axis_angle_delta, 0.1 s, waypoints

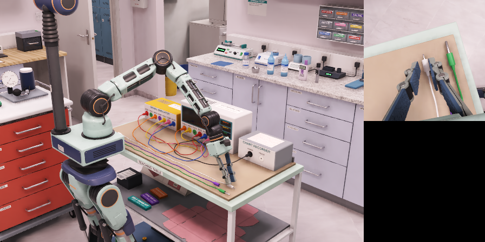R 399 -472 57, 2 -44 -90, -100 0 -2, 22. Base. Camera -983 -1633 1036, 64 68 -36, 73 -69 0

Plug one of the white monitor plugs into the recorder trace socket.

position: 0.0 0.0 -1.0; gripper: 2.1
base: 0.0 0.0 0.0
